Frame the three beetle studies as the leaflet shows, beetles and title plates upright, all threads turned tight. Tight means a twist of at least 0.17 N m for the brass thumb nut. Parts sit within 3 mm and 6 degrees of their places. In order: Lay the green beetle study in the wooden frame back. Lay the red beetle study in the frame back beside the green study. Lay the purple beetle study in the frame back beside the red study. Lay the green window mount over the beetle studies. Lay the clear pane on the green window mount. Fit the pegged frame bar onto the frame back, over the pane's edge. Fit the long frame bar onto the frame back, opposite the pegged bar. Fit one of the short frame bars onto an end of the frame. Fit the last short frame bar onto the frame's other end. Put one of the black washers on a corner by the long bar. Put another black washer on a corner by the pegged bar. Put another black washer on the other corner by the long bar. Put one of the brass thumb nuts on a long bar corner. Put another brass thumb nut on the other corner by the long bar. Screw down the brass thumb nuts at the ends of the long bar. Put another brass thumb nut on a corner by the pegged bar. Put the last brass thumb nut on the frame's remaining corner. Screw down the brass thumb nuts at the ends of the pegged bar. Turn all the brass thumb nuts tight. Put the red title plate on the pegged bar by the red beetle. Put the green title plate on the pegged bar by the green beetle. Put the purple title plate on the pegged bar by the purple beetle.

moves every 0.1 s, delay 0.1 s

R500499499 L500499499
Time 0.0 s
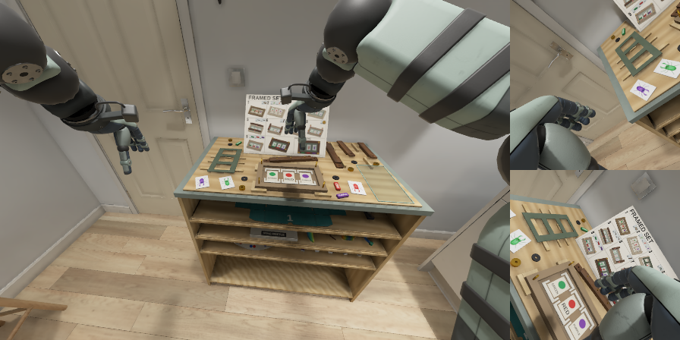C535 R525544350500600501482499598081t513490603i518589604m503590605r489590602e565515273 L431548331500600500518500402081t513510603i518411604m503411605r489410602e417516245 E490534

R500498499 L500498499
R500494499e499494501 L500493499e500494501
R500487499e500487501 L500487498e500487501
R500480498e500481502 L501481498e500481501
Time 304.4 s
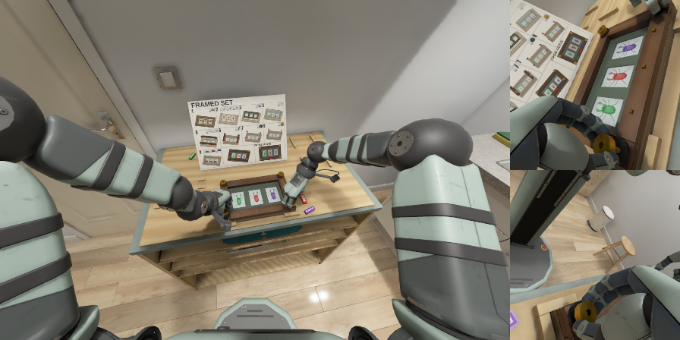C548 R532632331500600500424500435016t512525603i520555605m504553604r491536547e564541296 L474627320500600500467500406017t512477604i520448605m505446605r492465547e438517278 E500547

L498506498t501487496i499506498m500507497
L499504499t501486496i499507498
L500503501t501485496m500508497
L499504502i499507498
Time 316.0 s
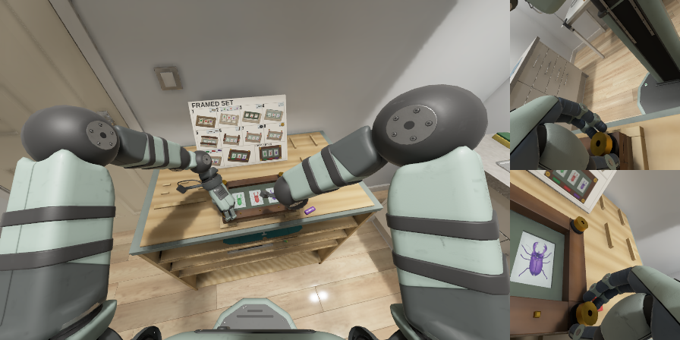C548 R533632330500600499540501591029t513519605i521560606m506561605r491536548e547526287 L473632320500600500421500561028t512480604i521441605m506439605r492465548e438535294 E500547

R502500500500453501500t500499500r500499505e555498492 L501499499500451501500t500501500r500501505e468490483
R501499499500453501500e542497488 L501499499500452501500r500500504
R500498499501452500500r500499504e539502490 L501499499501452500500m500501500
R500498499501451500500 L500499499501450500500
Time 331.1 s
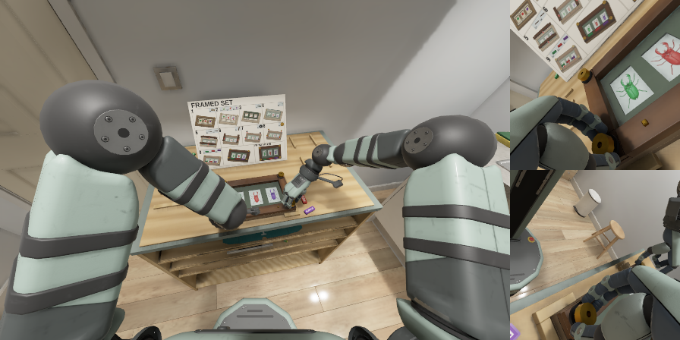C548 R533632331500600500413500450021t513522604i520555606m506556606r492534555e568539294 L474633320500600500538500408021t513478605i520444605m505444605r492466555e462524283 E500547

R499499499500527499500t500499500i500498499m500499499 L499500499500528500500t500494498i500501499m500501499
R499500499500535499500t501506498i499494498m499495498r500500499 L499500498500537500500t500486496i499503499m500504498r500500498e461494500
R500500499500539500500t502514495i498491497m499492496r500500497 L498501497499541499500t501478493i499506498m499506497e460492496
R500499499500540500500t502520494i498489497m499490496 L498500498500541500500i499508498m499508497r500500497e459495496
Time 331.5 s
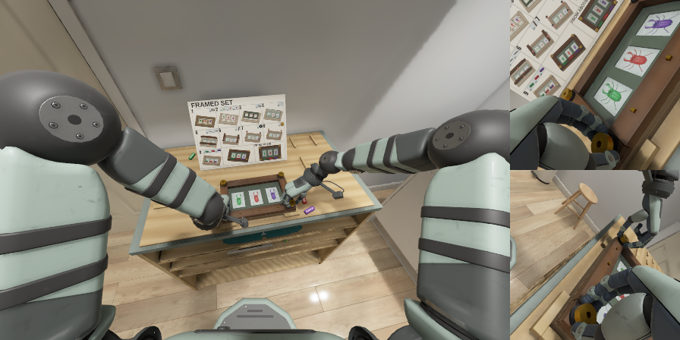C548 R533632330500600500401500483019t512523604i520553605m506555605r492534555e573535290 L474633320500600500503500400019t514476605i520446605m505445605r492466555e451522283 E500547

R500499500500539499500 L498499499500541500500i499509497m499510496e450504500
R500499500500540499500m500489496r500500498 L498499500500543499500t499482494i498510497m500510496r500500498
R499499500500544499500t502517494i498489496r500500498 L498500500499546499500r500500498
R500500499500547499500r500500498 L498500500500550499500t498482494r500500498
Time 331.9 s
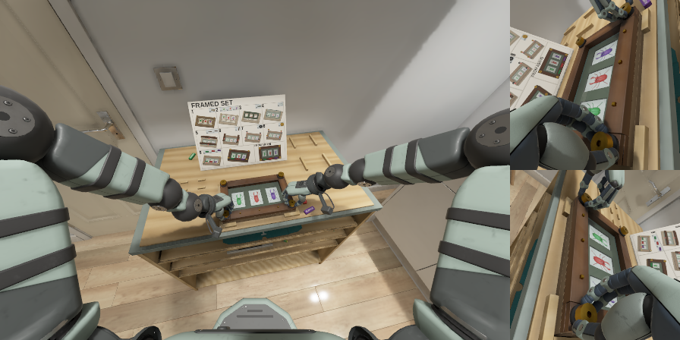C548 R533632330500600499412500547016t513525604i520553606m506555605r492534552e577529285 L473633320501600500440500420016t515474604i520446605m504445605r492466552e432522283 E500547

R500500499501550499500r500500498 L499500500500554500500
R501500499500552499500e471489500 L498500500500555500500r500500498
R501500499500551499500r500501498e474497505 L498499500499553500500
R501500499500549499500e473505511 L499499500499551500500
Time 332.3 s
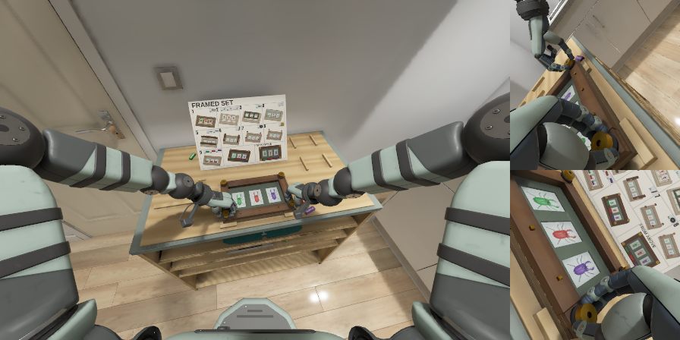C548 R533632331500600499465501594016t513525604i520552605m506555605r492534550e570523283 L474633320501600500401501484016t515474604i520446605m505445605r492466549e422529285 E500547

R501499499500548499500e458505513 L499500501500550500500t498483494r500499498
R501499498500548499500r500501498 L499500501500550500500
R501500498500550499500 L499500501500552500500
R500500498500552499500 L500500501500555501500
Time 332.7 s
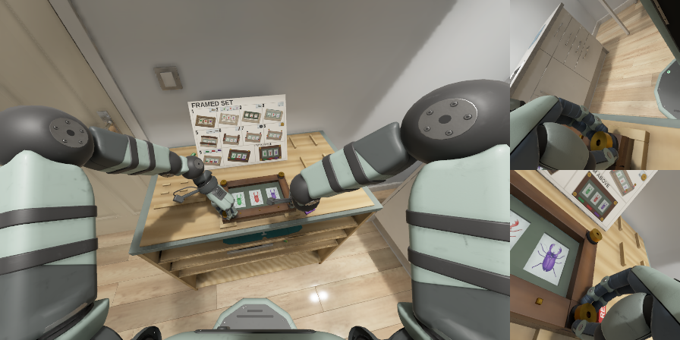C548 R533632330500600500533500594016t513525604i520552605m506555605r491535548e554525286 L473633320501600500415501553016t514473604i520446605m505444605r492465547e430534291 E500547

R500499498500554499500e465520511 L500500501500556501500t498484494r499499499
R501500498500555499500 L501500500500557501500
R500500497499542500500 L501499500499543501500
R500499497499520500500 L501499500499521502500
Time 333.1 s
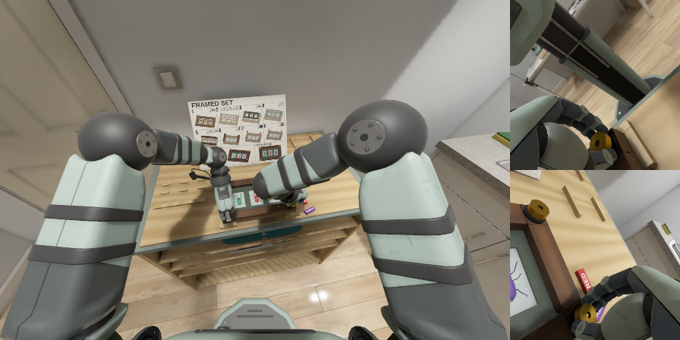C548 R533632331500600500585500553016t513524604i520552605m506554605r491536547e538532290 L473633320501600500470501595016t512473604i520446605m505444605r491464547e450538296 E500547

hold
R499499497500500500500 L500499499501501501500
hold
Lm500512495
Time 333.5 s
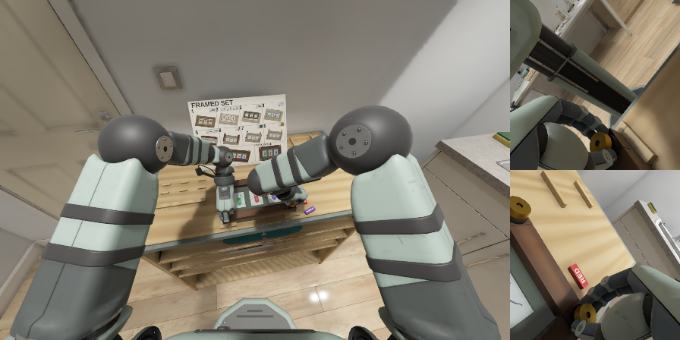C548 R533632330500600500593500537016t514524604i520552605m506554605r491536547e536534291 L473633320501600499488501599016t512473604i520446605m505444605r491464546e456539296 E500547

Rt500517494i499491497m499491496r500501500 Lt500485495i499509497
Rt500508498i499496499m499495498 L500499499500499501500t500493498i500504499m500506498
R500500497499498500500t500499500i499500500m501500500r500499500 L500500499500498501500t500501500i500499500m500500501
R500500497499493500500i499501500m500501500r500499500 L500500499500493501500m500499500
R500500497499486500500t500499500 L500500499500486501500m500499500
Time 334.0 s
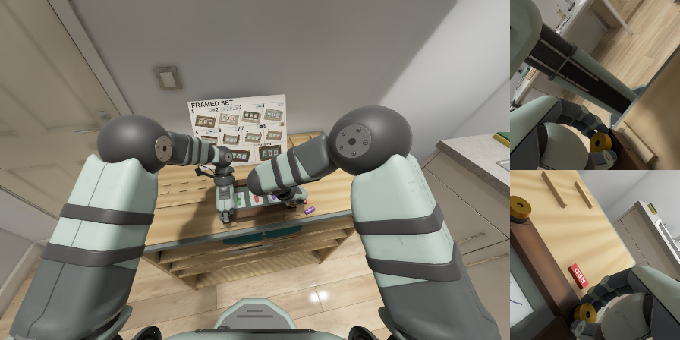C548 R533632330500600500592500538019t514523604i520553606m506555606r491536547e536534291 L473633320500600499486501599018t512475604i520445605m505443606r491464546e456539296 E500547

R499500498500472501500i500501500m500501500 L500500499501473501500t500501500i500499500m500499499
R500500498500457501500t499499500m500502500 L500500498501457500500t500502500i500498500m500499500
R500500498499448501500t499495500i500505500m500505500r500500501 L500499498500447500500t500507500i499494500m500496500r500500501
R500500498500445501500t499493500i500507499m500506500r500499504e547489495 L501499498500444500500t501507500i499494499m500495499r500501504
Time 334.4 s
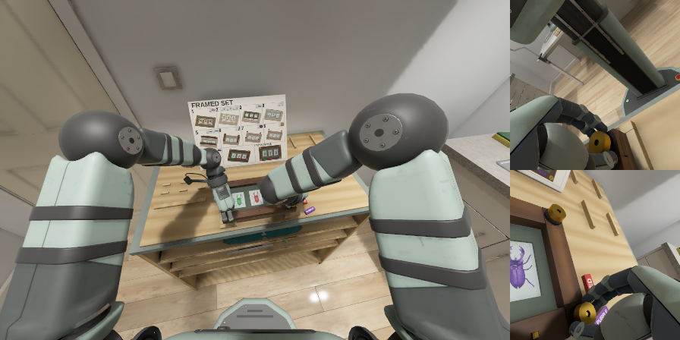C548 R533632330500600500566500576022t514522604i520556606m506557606r491535547e541529289 L473633320500600500442500582022t512476604i520443606m505440606r491464546e445537296 E500547

R500500499500447501500t499496500i500507499m500504500r500498505e553492495 L501499499500445501500
R501500499500450501500i500503499r500498505e545491490 L501499498500448501500i501499500m500499500r501501504
R501499499500452501500r500500505e533491487 L502499498501450500500m500502500r501501505
R500499499500451501500i500499500e525495490 L501499498501450500500
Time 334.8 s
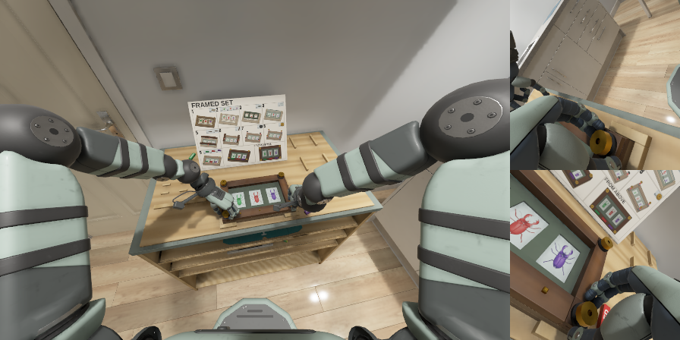C548 R533633330500600499505501600033t513517604i520563605m506561606r492533551e559524285 L473633320500600499403500526033t512482604i519438605m505436605r491465550e427532289 E500547

R500498499501450501500e530503496 L500499499501449500500i500501500r500501504
R500498500501448501500r500500501 L501500500501447500500
R501500500500447501500 L501500500500446501500
R502500500500452500500 L501499500500451501500e522488498
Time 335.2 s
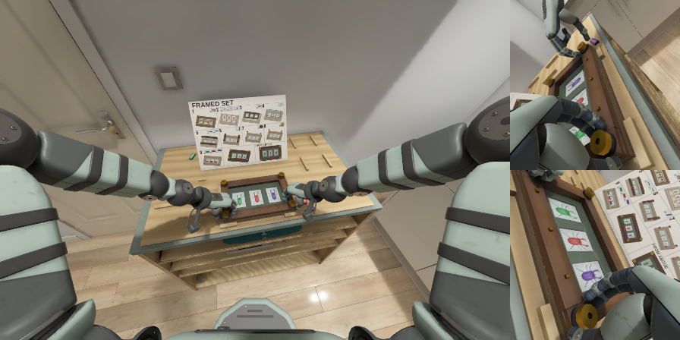C548 R533632330500600500431500573032t513517604i520562605m506561606r492534555e572524283 L473633320501600500417500445032t513482604i520439605m505438605r492466555e422528284 E500547

R502500500500457500500 L501499500501456500500
R500499499500460500500 L500499500501459500500
R499499499500462501500 L500499500501460500500e563489498
R500499499500463501500 L501499500501461500500e562495497
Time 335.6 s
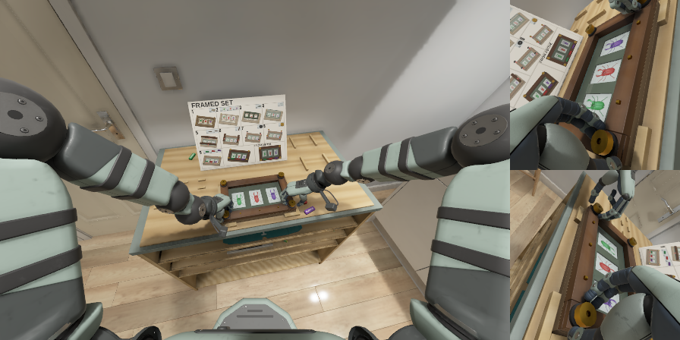C548 R533632331501600500402501519032t513517604i520562605m506561606r492534555e575530286 L473633320500600500465500406032t513482604i520439605m505438605r492466555e436522283 E500547

R500500499500461500500 L501500500501459500500e550505502
R499499499500457500500 L500499501500454500500e541512506
R498499499500459500500 L499499501501455500500e536513504
R499499499500474500500 L499499500501471500500
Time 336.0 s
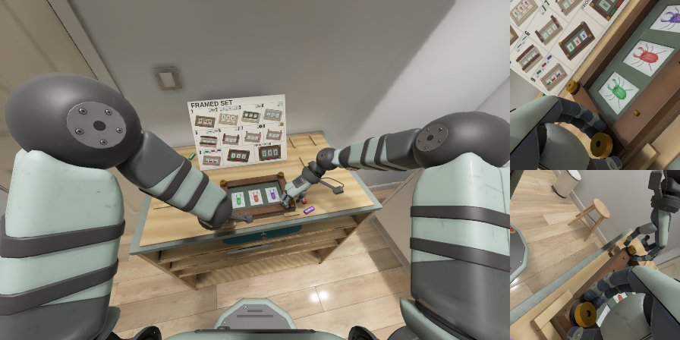C548 R533632331500600500408500461032t513517604i520562605m506561606r492534555e569536293 L474633320500600500526500403032t513482604i520439605m505438605r492466555e457522283 E500547

hold
hold
hold
hold
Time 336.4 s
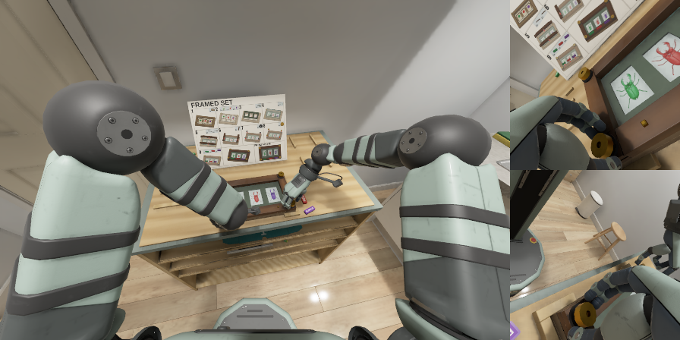C548 R533631331500600500415500447032t513517604i520562605m506561606r492534555e566539295 L474633320500600501541500409032t513482604i520439605m505438605r492466555e463524283 E500547

Ri500501500m499499499
Rt500504500i500497500m499495499 Lt500497500i500503500m500503500
R499500499500501500500t500507500i500494500m499494500 L499499499500501500500t500493500i500507500m500507500
R499499498500503500500t500505500i500490500 L499499499500503500500t500491500i500504500m500510500
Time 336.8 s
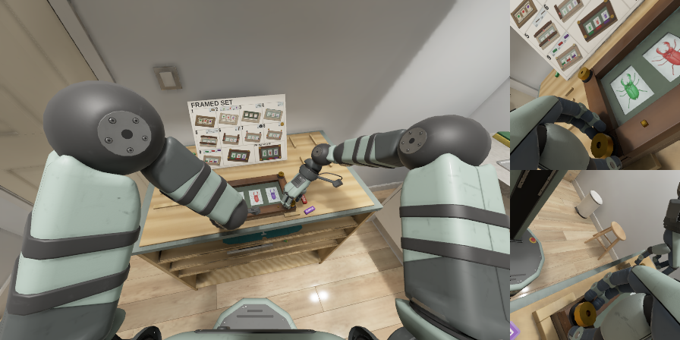C548 R533632331500600500415500447029t513519604i520561605m505559605r492534555e567539295 L474633320500600500541500409029t513481604i520440605m505440605r492466555e463524283 E500547

R499499498500506500500t500504500i500496500m500496500 L499499499500505500500t500496500i500505500m500504500
R500499499500511500500i500496500m500495500 L499499499500511500500t500502500i500505500m500504500
R500500499500517500500t500503499i499500500m500498499 L499500499500518500500t500494498i500503499m500502498
R499499499500527499500t501508498i499497499m500496498r500500498 L499500498500528500500t501486496i499505498m500506497r500500498e475495502
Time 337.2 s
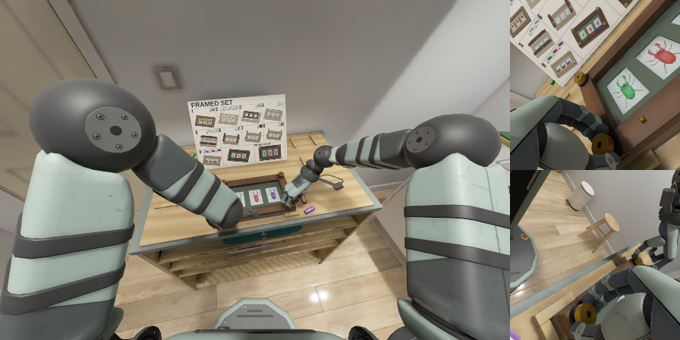C548 R533632331500600500411500455020t513522605i520555605m505555606r492534555e568538294 L474633320500600500533500406021t513478605i520446605m505445605r492466555e461523283 E500547

R499500499500535499500t501513496i499494498m500493497 L499501498500536500500t501482495i499505498m500506497e470491498
R499499499501539500500t501514496r500500497 L498500498500540499500t500486496i499504499m500505498r500500497e465492496
R499499499501539500500t501512497 L498500498500541499500t499486496i499505499m500506498e456497498
R499499499500538499500m500492497r500500498 L498500499500541499500t499485495i499507498m500508497r500500498
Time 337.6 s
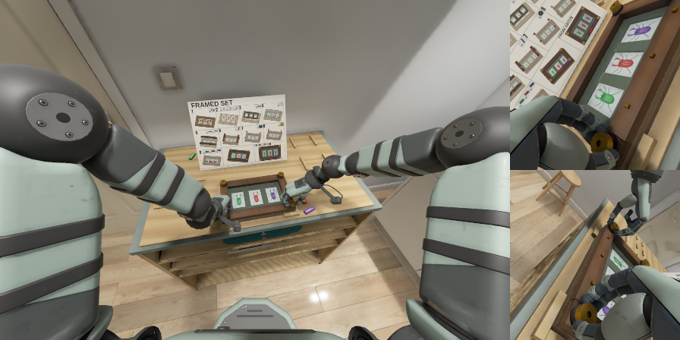C548 R533632331500600500400500500017t513524604i520554605m505555605r492534553e573533289 L473633320500600500486500401017t514475604i520446605m505445605r492466553e449520282 E500547

R499499499500540499500r500500498 L498500499500543500500t499484495i499508498m500509497r500500498
R499500499500544500500r500500498 L498500500500547500500t499483494i499509497m500510496r500500498
R499499499500548500500r500500498 L499500499500551500500r500500498
R500500499500552499500t502514496i499494499m499491497r500500498 L499500500499554499500
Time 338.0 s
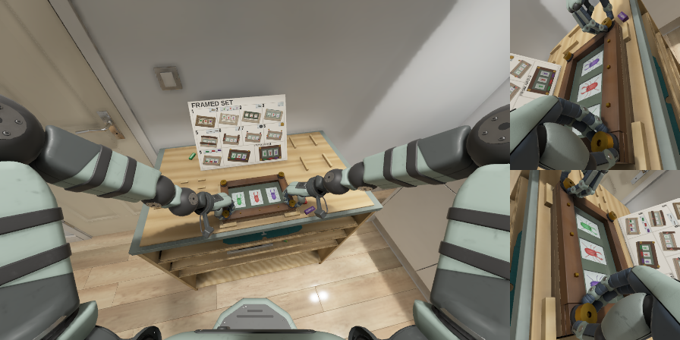C548 R533632330500600500423500563017t512525604i520553605m506555605r492534550e575527284 L474633320500600500425500434017t515475604i520446605m505445605r492466551e427524283 E500547

R500500499500553499500t503516495i499493498m499490496r500501498e469489500 L498500500499556499500t498483494r500499498
R500500499500551499500t503517494i498492498m499489496r500501498e474499506 L498500500500554500500
R500500499500550499500e475508513 L499500500500553500500
R501500499500550499500r500501499e465511516 L499500500500553500500t497484495m500511496r500499498
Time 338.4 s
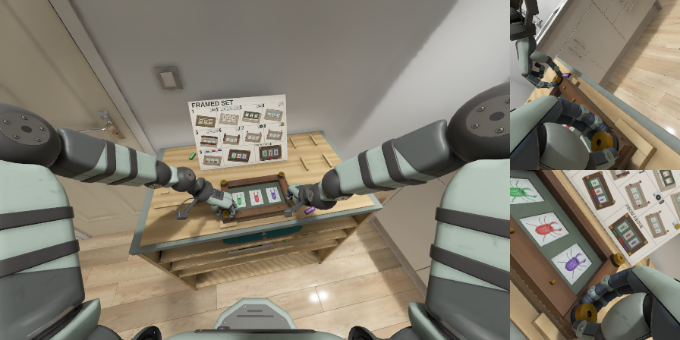C548 R533632330500600499477501597016t513525604i520553605m505555605r492535548e565523283 L474633320501600500400501497017t515474604i520446605m505445605r492466549e425530287 E500547

R500500499500551499500i499491497r500501499 L499500500500554500500
R500499499500553499500t500514496i499492498m500491497 L499500500500555501500
R500499499501555499500t499511497i499494498m500493497r500501499 L500500500500556501500
R500500499501555499500i499494498e466521510 L500500501500556501500
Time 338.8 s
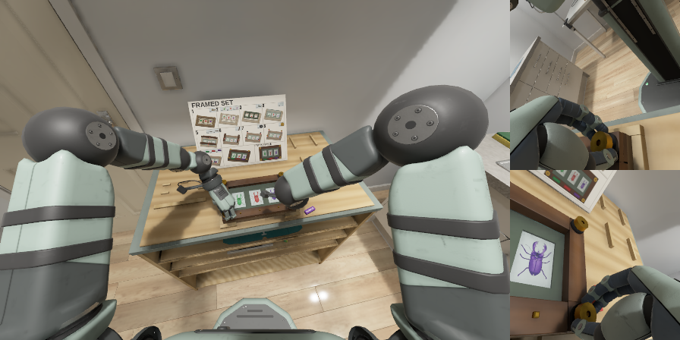C548 R533632330500600499556501583017t514525604i520554605m505555605r492536547e547526288 L473633320501600500434501575016t513474604i520446605m505444605r492465547e437536294 E500547

R500500498500551500500 L500500501500552501500
R500500497500533500500 L500500500500534501500
hold
Rt501514496m500492497 L500500499500502501500
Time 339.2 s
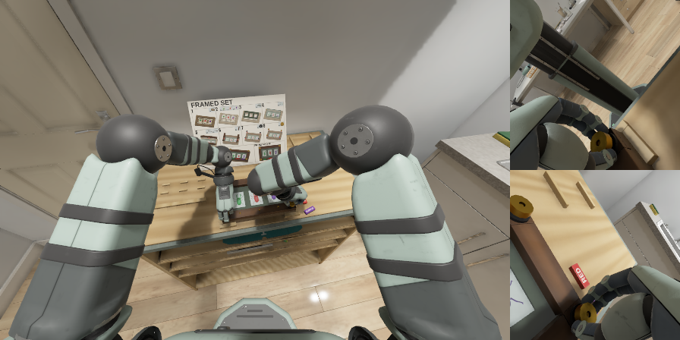C548 R532632330500600500593500537017t513524604i520553605m505555605r492536546e536534291 L473633320501600499487501599016t512474604i520446605m505444605r492465547e455539296 E500547

Rt501516495i499493498m499491497 L500500499500500501500
Rt501517494i499491497m499490496
hold
Rt501513496i499493498m500492497 Lt500489496i499507498m500510496r500499500
Rt500504499i499498499m500497499 Lt500496499i500502500m500503499r500499500
Rt500499500i499501500m501500500 L500501499500499501500t500501500i500499500m500499500r500501500
R500500498499498501500m500501500 L500501500500498501500r500501500
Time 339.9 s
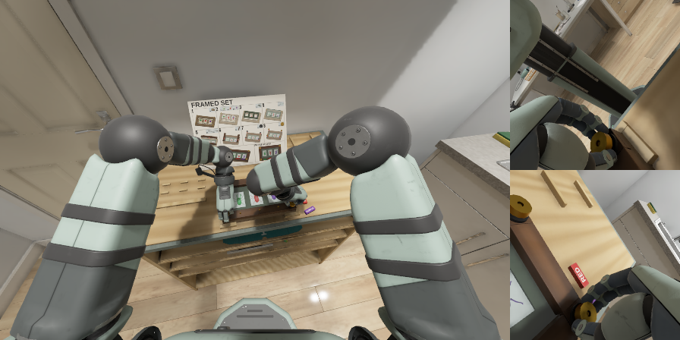C548 R532632330500600500593500537016t513525604i521554605m505555605r492536546e536534291 L473633320500600499488501599017t512474604i520446605m505444605r492464547e456539296 E500547

R500500498499497501500t500499500i500501500m500501500 Lt500501500i500499500m500499500
R500500499500497500500t500499500i500501500 L500501499501497500500t500501500i500499500m500499500
R501500499500496500500t500497500i500503500m500503500 L500501499501496500500t500504500i500497500m500498500
R500500499500490500500t499494500i500505500m500505499r500499502 L500500499500490501500t500508501i500494500m500495500r500500502
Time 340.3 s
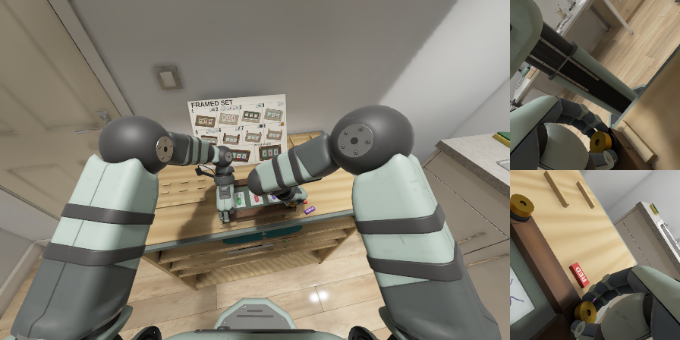C548 R532632330500600500592500539021t514523604i521556605m505557606r492536546e536534291 L473633321500600499486501599020t512475604i521444605m505441606r492465547e455540296 E500547

R500499499500482500500i500505500r500498505 L500500499500482501500t500509500i499493500m500495499r500501504
R501499499500467500500m500502500r500498506 L500500498500467501500i499496500m500498499r500501506
R501499499500454501500i499501500r500498506 L500500497500453500500t501506500i499500500m500501499r500501505
R500499498500448501500r500499504 L500499497500446500500m500502500r500500505
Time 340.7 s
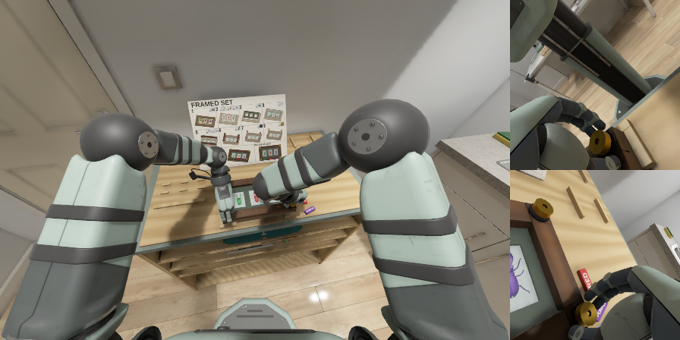C548 R533632330500600499578500562031t513518604i521561605m505562605r492535551e539530289 L473633321500600499460500591033t512482604i520438605m505437605r492466550e448538296 E500547

R500499498500448501500r500500503 L501499498501445500500t502499501i500501500m500501500
R501500499500449501500e549491493 L502500499500446500500t501491499i500502499m499503499r500500501
R502500500500451501500e540490489 L502499499500449500500t501489499i500503500r500500498
R501499499501452501500e532493488 L501499499500451501500t500489498i500503499m500503499
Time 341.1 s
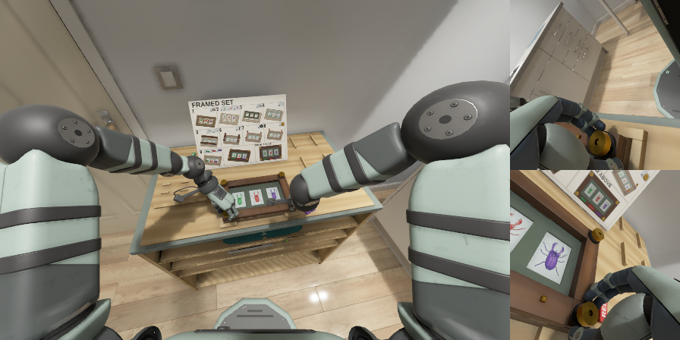C548 R533632330500600499515501599031t513518604i520561605m505561606r492534555e557525286 L473633320501600499407501536032t513483604i520439605m505439605r492466555e430533291 E500547

R500498499501453501500 L500499499501451501500t499504501i500499501m500499501r500500501
R500498499500452500500 L500499498501450500500t499507501
R501500500500449501500 L502499499501448500500t500509501e500489491
R502500501500449501500 L502499500501449501500t500504500
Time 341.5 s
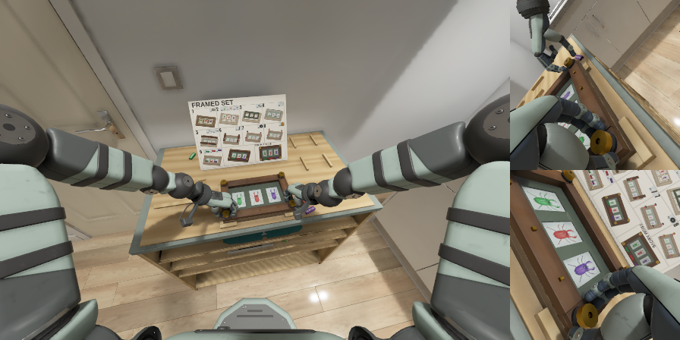C548 R533632330501600499449501586031t513518604i520561605m505561606r492534555e573524282 L473633320501600499406500465027t512479604i520440605m505439605r492466555e423528284 E500547

R502500501501453501500 L501500501501453501500t500501500e527488499
R500499500501457500500 L500500500501456500500
R499499499500461500500 L499500500501459500500i500499500e553489500
R499499499500463500500 L500500500500460500500
